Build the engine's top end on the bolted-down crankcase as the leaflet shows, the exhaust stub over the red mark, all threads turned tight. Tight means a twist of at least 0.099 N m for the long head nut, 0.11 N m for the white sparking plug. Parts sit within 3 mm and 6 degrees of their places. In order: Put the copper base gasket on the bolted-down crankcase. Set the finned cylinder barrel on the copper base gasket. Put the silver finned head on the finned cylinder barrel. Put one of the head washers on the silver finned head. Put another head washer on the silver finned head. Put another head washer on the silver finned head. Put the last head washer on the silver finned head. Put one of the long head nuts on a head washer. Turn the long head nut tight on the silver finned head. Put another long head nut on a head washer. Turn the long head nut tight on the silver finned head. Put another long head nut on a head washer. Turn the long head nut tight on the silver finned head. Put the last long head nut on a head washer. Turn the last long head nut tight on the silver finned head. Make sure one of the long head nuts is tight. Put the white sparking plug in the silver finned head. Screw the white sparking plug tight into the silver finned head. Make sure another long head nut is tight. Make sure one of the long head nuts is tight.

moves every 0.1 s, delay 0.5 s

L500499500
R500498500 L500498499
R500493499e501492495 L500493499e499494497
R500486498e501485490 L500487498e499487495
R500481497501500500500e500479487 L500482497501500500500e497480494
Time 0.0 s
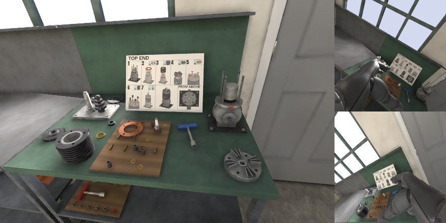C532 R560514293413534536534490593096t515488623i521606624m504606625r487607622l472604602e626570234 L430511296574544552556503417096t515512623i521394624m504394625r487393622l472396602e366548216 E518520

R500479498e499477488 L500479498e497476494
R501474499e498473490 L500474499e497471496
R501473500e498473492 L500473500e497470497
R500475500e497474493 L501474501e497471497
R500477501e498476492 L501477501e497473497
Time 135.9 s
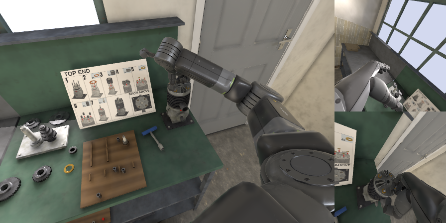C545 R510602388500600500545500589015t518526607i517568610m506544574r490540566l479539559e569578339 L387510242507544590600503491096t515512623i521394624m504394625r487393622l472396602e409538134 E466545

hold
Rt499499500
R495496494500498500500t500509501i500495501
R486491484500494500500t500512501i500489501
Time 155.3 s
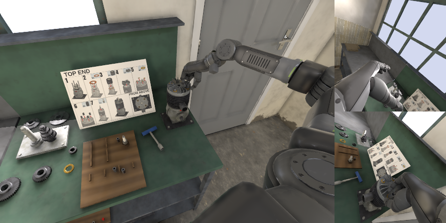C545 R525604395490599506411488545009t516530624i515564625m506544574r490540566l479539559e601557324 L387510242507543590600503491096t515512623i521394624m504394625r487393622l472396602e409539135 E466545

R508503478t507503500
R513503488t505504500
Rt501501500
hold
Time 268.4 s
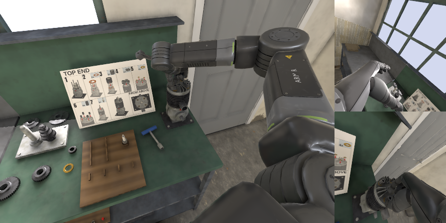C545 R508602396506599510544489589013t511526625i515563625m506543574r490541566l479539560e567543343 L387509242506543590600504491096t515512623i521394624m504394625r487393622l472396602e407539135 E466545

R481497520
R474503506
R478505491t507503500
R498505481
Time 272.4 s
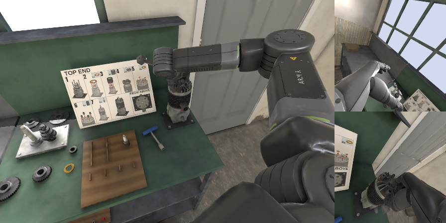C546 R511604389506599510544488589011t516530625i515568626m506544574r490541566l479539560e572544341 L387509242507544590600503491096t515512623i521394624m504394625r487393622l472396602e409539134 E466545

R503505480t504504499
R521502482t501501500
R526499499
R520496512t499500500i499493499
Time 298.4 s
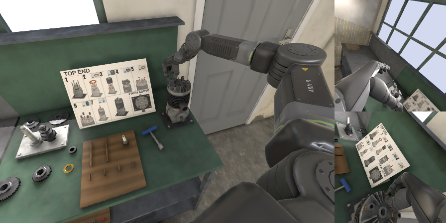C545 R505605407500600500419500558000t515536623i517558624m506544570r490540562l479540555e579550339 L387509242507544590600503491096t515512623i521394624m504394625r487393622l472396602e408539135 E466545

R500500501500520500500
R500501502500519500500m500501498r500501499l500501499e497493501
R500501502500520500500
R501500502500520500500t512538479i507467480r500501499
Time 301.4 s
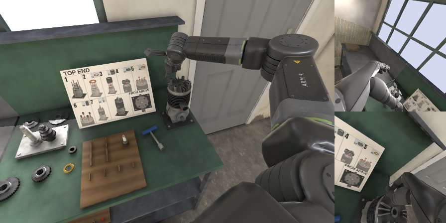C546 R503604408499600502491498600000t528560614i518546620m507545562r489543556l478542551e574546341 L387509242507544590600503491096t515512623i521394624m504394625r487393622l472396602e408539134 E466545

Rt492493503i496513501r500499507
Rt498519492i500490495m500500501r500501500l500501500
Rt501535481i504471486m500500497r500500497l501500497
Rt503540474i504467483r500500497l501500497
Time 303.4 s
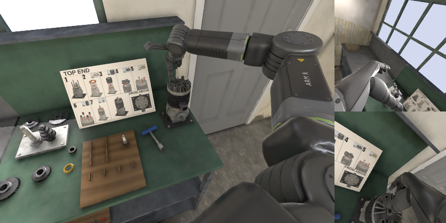C545 R503598407499600501490499600017t515525625i514571623m507544571r490541565l479540559e574544341 L387509242507544590600503491096t515512623i521394624m504394625r487393622l472396602e408539135 E466545

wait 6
Rt500501500
hold
hold
hold
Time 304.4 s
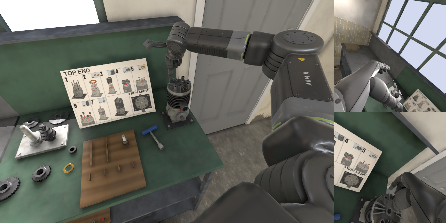C545 R503597407499600501490499600013t515529625i514571623m507543574r490540566l479539559e574544341 L387509242507544590600503491096t515512623i521394624m504394625r487393622l472396602e408539135 E466545

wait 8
R500500500500492499500
R500500500499484499500
R501500500499480500500
R501500501500480500500
R501501501500480500500
R501502500500480500500e508501496
R501501500500480500500
R501501500500481500500
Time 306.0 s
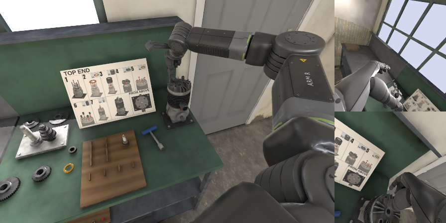C545 R504597407500600500480500598013t515530625i514571623m507543574r490540566l479539559e575545340 L387509242507544590600503491096t515512623i521394624m504394625r487393622l472396602e408539135 E466545

R501503500500480500500
R501503500500480501500
R501503500500480500500
R500504500500480500500
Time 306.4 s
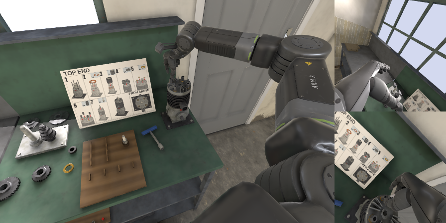C545 R504598407500600500453500588013t515530625i514571623m507543574r490540566l479539559e579546339 L387509242507544590600503491096t515512623i521394624m504394625r487393622l472396602e408539135 E466545

R500504500500480500500
R500504500500482500500
R500506500500488500500
R500508500
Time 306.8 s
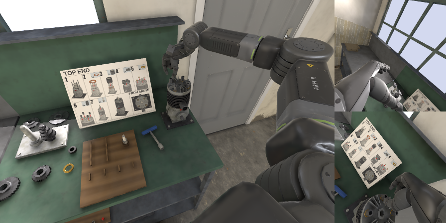C545 R504598407500600500432500574013t515530625i514571623m507543574r490540566l479539559e580548338 L387509242507544590600503491096t515512623i521394624m504394625r487393622l472396602e408539135 E466545

R500508500
R500508500
R500506500
hold
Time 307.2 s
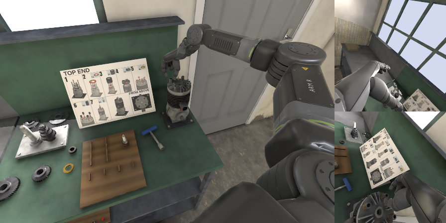C545 R505600407500600500413500549013t515530625i514571623m507543574r490540566l479539559e578550339 L387509242507544590600503491096t515512623i521394624m504394625r487393622l472396602e408539135 E466545

hold
hold
hold
hold
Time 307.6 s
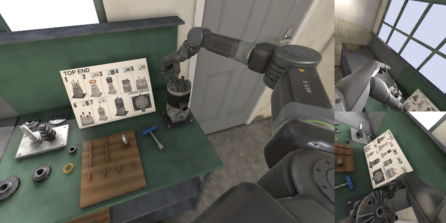C545 R505604407500600500411500545013t515530625i514571623m507543574r490540566l479539559e578552340 L387509242507544590600503491096t515512623i521394624m504394625r487393622l472396602e408539135 E466545

Rt500502499i498505500
Rt500506500i499507500
Rt500505500i499506500
Rt500504500
Rt500500499
Ri500500501
Rt500503499i501501501
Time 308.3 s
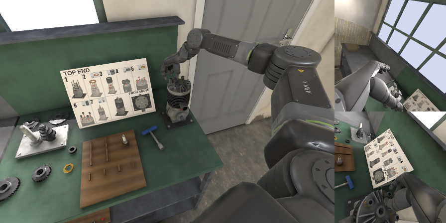C545 R505604407500600500411500546013t515531625i514574624m507543574r490540566l479539559e578552340 L387509242507544590600503491096t515512623i521394624m504394625r487393622l472396602e408539135 E466545

Rt501515496i502489499m500500498r500500498l500500499
Rt503529488i504474494m500500497r500500497l500500497
Rt505540478i505463486m500500497r500500497l501500497
Ri504473489m500500497r500500497
Rt504536479i499474488m500500497r500500497l501501498
Ri493487494m500500497r500500497l500501498
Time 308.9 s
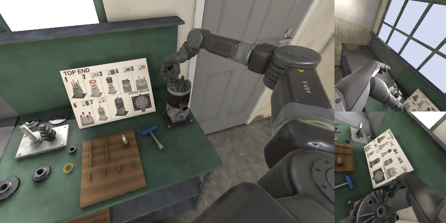C545 R505604407500600500411500546012t515534624i514579624m507543574r490540566l479539559e578552339 L387509242507544590600503491096t515512623i521394624m504394625r487393622l472396602e408539135 E466545

Rt506532481i496495498m500500497r500500497l500500498
Rt508533481i499492497m500500497r500501497l500500498
R493497509501505501500t511536480i501492497m500500497l500501498
R493497508501512501500t511538479i501491496m500500497r500501498l500501498e504492499
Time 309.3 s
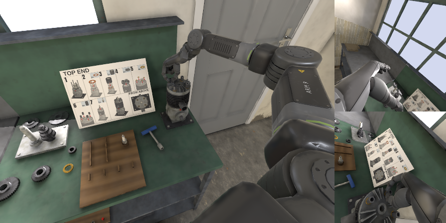C545 R505605406500600499411501546000t515543622i526554619m507544570r490540563l479539556e577552340 L387509242507543590600504491096t515512623i521394624m504394625r487393622l472396602e407539135 E466545

R493498507501517501500t510539478i501491495m500501498r500501498
R493498507501519501500l500501499
R492498507501519501500t511539477m500501499r499501499
R492499508501519501500t512542476i502490493r499501499
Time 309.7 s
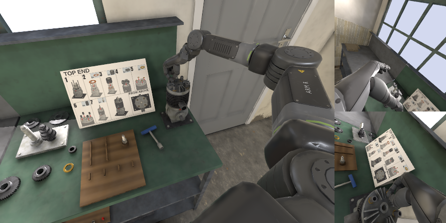C545 R505605406501600499411501546000t509546621i519543615m507544566r490540559l479540553e577552341 L386509243507543590600504491096t515512623i521394624m504394625r487393622l472396602e406538137 E466545

R493498508501518501500i502490494r500502499
R494499507501518500500
R493499506501518500500i502490494
R492500501500517500500t513530479e496492501
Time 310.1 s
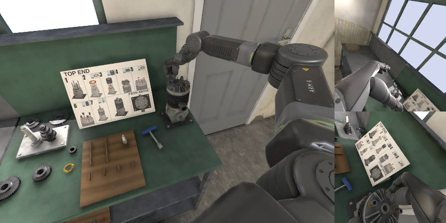C545 R505605407500600499422501563000t509547623i520541616m507545564r490541557l478541551e579550340 L386509243507543590600504491096t515512623i521394624m504394625r487393622l472396602e406539137 E466545

R494500499501513500500i501495498e497495501
hold
Rt511524484i501494497
Rt511522485i501494496
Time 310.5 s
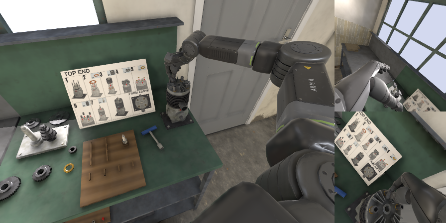C545 R506605407500600499440501580000t507550622i520538614m506546563r490543556l478542551e579549340 L386509243507543590600504491096t515512623i521394624m504394625r487393622l472396602e406539137 E466545

Rt506484507i496521511m500496512r500497510l501497508
Ri496519512
hold
R501502498t506474507i495527511m500501504
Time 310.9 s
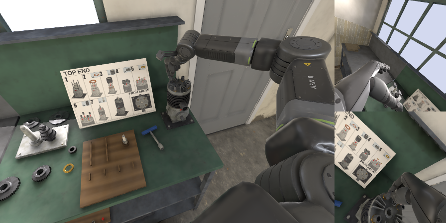C545 R505604407500600501458499591000t509559617i520536614m506547563r490543556l478542551e579547339 L387509242507544590600503491096t515512623i521394624m504394625r487393622l472396602e408539135 E466545

R502499497t508465506i494540510m500500502l500500501
R502495497t510457506i494548509m500500502
R502495497t509459505m500499502
R502493500t504480502i499511500
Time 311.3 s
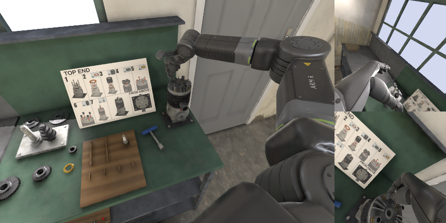C545 R504603407499600501458499591000t509556618i520536616m506544568r490540563l479539557e579546339 L387509242507544590600503491096t515512623i521394624m504394625r487393622l472396602e408539135 E466545

R500486502t499502500i501494499
R500485501t498509501i501491500
R499487500t498508500
R499490500
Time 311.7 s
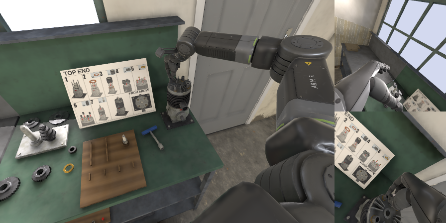C545 R504601407500600501457499591006t513534623i516564625m506544573r490540566l479539560e579546339 L387509242507543590600503491096t515512623i521394624m504394625r487393622l472396602e408539135 E466545

R500494501499500500500
R500498501
hold
hold
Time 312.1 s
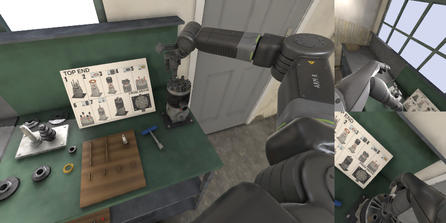C545 R505597407500600501458499591025t516518624i515573625m506544574r490540566l479539560e579545338 L387509242507544590600503491096t515512623i521394624m504394625r487393622l472396602e408539135 E466545

hold
hold
R489502490500498500500
R478505480500496501500
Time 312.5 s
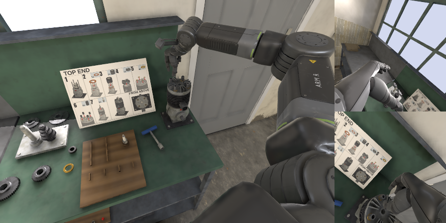C545 R505594407500600500458500591020t515523624i515571626m506544574r490540566l479539560e579544338 L387509242507544590600503491096t515512623i521394624m504394625r487393622l472396602e408539135 E466545

R469510472500494501500e493498503
R466516470499494501500
R465521469499493501500
R466526469499493501500
R467528471499493501500
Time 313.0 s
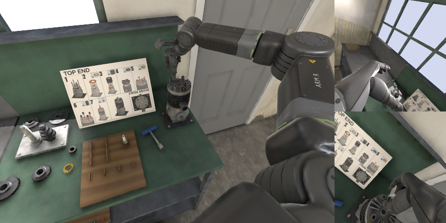C545 R503595405500600500457500590020t515523624i515571626m506544574r490540566l479539560e579544338 L387509242507544590600503491096t515512623i521394624m504394625r487393622l472396602e408539135 E466545

R468530472499493501500
R470532472499493501500e481509507
R470533472499493502500e480510506
R470533473499493502500
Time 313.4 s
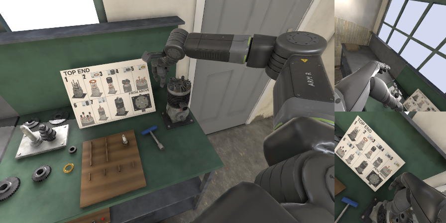C545 R490601393499600499449500586020t515523624i515571626m506544574r490540566l479539560e575545340 L387509242507544590600503491096t515512623i521394624m504394625r487393622l472396602e408539135 E466545

R471534473499493501500
R471534473499493501500
R471534474499494501500
R471534474499494502500e474520502
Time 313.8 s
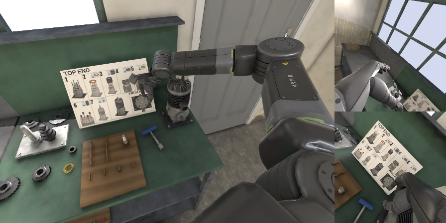C545 R477614381498600498441500580020t515523624i515571626m506544574r490540566l479539560e568549343 L387509242507544590600503491096t515512623i521394624m504394625r487393622l472396602e408539135 E466545

R473532475499493502500e473518501
R478526479500494501500
R483519485500496501500
R491510492
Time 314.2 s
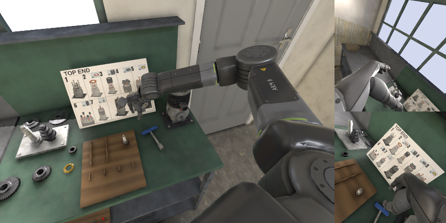C545 R464628370496600496433500574020t515523624i515571626m506544574r490540566l479539560e558556346 L387509242507544590600503491096t515512623i521394624m504394625r487393622l472396602e408539135 E466545

hold
R501500500500500500500
hold
R501499501
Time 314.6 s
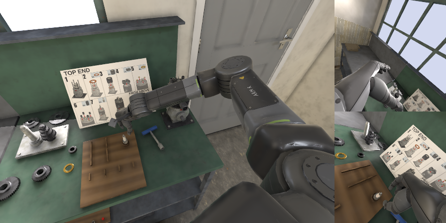C545 R453641359495600495426500568020t515523624i515571626m506544574r490540566l479539560e548563346 L387509242507544590600503491096t515512623i521394624m504394625r487393622l472396602e408539135 E466545

R501505502
R501515502
R501522501
R501522500
R501518501
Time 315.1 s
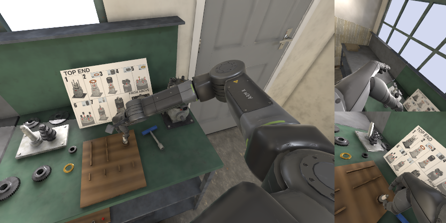C545 R451643357495600494425500567020t515523624i515571626m506544574r490540566l479539560e545565346 L387509242507544590600503491096t515512623i521394624m504394625r487393622l472396602e408539135 E466545

R501514501
R501509501
R501504500
hold
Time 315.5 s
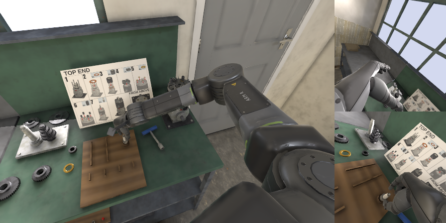C545 R451649357495600494425500567020t515523624i515571626m506544574r490540566l479539560e545569345 L387509242507544590600503491096t515512623i521394624m504394625r487393622l472396602e408539135 E466545

hold
hold
hold
R501500501
